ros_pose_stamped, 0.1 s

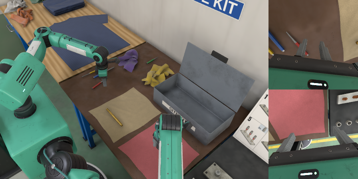R 426 -391 155, 0 0 -100, 0 -100 0, 110. L 516 219 63, 1 0 -100, -55 -84 0, 36. Base. Camera 49 -682 1012, 43 56 -71, 78 -62 -2
right_pose: {position: {x: 0.4255, y: -0.3909, z: 0.1553}, orientation: {x: -1.000, y: 0.000, z: 0.001, w: 0.001}}
right_gripper: {position: 0.1100}
left_pose: {position: {x: 0.5156, y: 0.2189, z: 0.0633}, orientation: {x: 0.958, y: -0.287, z: 0.003, w: 0.001}}
left_gripper: {position: 0.0356}
base: {forward: 0.0000, left: 0.0000, turn_left: 0.000}

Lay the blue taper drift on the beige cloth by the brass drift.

right_pose: {position: {x: 0.4257, y: -0.3906, z: 0.1553}, orientation: {x: -1.000, y: 0.000, z: 0.001, w: 0.000}}
left_pose: {position: {x: 0.5296, y: 0.2554, z: 0.0638}, orientation: {x: 0.977, y: -0.213, z: 0.006, w: -0.002}}
left_gripper: {position: 0.0371}
